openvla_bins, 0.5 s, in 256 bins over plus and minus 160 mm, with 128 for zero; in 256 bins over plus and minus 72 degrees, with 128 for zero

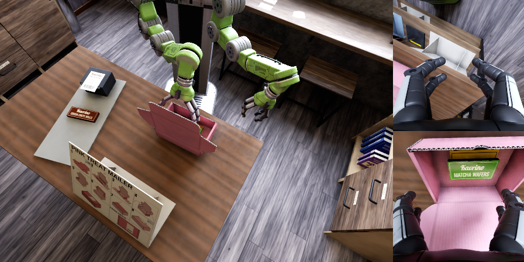R -78 -71 875, -21 74 64, 89 42 -19, 126, tips 18 -86 140, 18 86 140, -18 85 140, -18 -86 140. L 260 -80 983, -33 50 80, 93 31 20, 50, tips 19 33 147, 18 -33 147, -18 -33 147, -18 33 147. Base. Camera 880, 3 -46 -89

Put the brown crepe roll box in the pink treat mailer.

39 73 150 128 128 128 254 128 128 128 128 128 128 128 128 128 128 128 128 128 128 128 128 128 128 101 128 128 128 128 128 128 128 128 128 128 128 128 128 128 128
